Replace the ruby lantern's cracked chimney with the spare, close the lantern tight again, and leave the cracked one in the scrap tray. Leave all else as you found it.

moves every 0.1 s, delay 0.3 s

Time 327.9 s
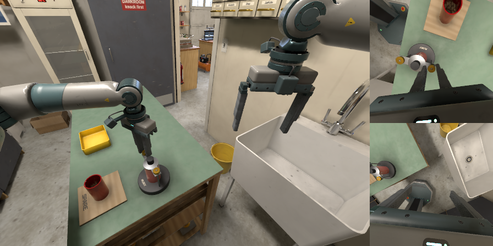C536 R555568332500600500600500493128e631514296 L460614350500600500426500567031e379546323

L500500498500437500500e502497501
L500500498500431500495
L500500498500430500500
L500500498499429500500e503494501
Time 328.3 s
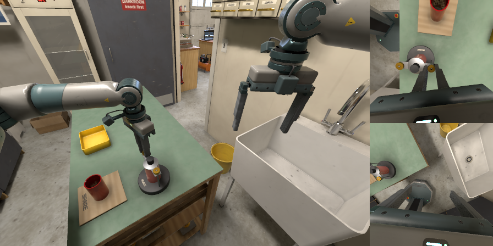C536 R555568332500600500600500493128e631514296 L460614350500600500421500561024e379546323

L500500498499429500500
L500500498499429500500
L500500498500429500500
L500500498500429500500e503495501
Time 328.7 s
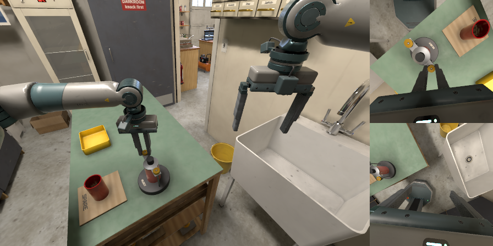C536 R555569332500600500600500493128e631514296 L460614350500600501401500484024e379544323

L500500498500429500500
L500500498500429500500
L500500498500429500500
L500500498500429500500e501496500
